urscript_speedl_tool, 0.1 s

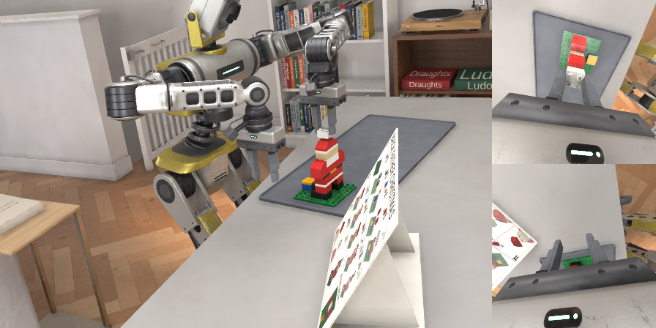R -26 564 1280, 1 100 0, -80 1 60, 46. L 141 522 1429, 0 100 0, -80 0 60, 30. Base. Camera 717, -5 38 92, 99 13 0

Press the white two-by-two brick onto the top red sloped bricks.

speedl(in_tool([0.000, 0.000, 0.000, 0.00, 0.00, 0.00]), a=5) # right
rq_move(149) # right
speedl(in_tool([0.003, 0.003, 0.001, 0.00, 0.00, 0.00]), a=5) # left
rq_move(254) # left
set_base([0.000, 0.000, 0.00])
